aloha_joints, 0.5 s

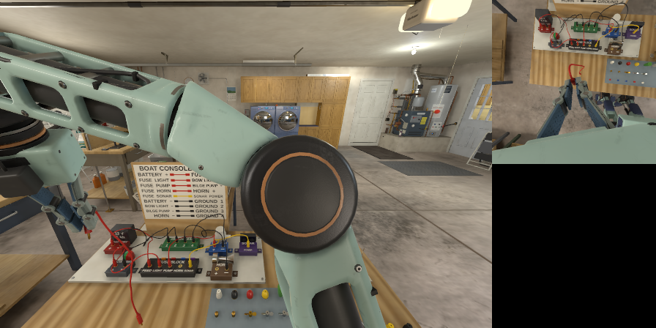R joints -25 25 71 64 -43 97 62, 294 457 461, 33 12 -94, 35 -94 0, 10. Torso joints 324. Base. Camera 13 136 681, 94 1 -34, 1 -100 0
[-0.428, 0.442, 1.232, 1.113, -0.757, 1.692, 1.077, 0.07, 0.324, 0.000, 0.000, 0.000]

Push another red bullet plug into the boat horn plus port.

[-0.427, 0.442, 1.232, 1.113, -0.757, 1.692, 1.077, 0.00, 0.324, 0.000, 0.000, 0.000]
